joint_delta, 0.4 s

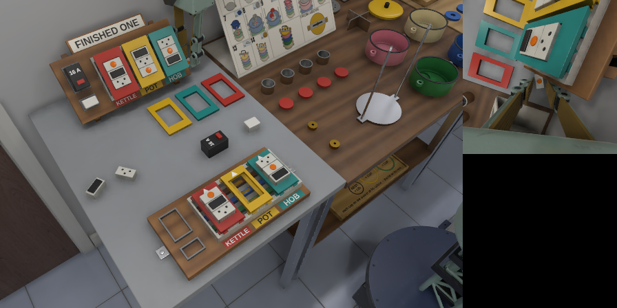R joints 71 60 72 6 47 92, 372 -907 41, 8 1 -100, 22 -98 1, 38. Torso joints 146. Base. Camera 829 -112 747, -38 -48 -79, -80 61 1

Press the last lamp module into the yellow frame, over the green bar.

R500503500500496500462 B500500500
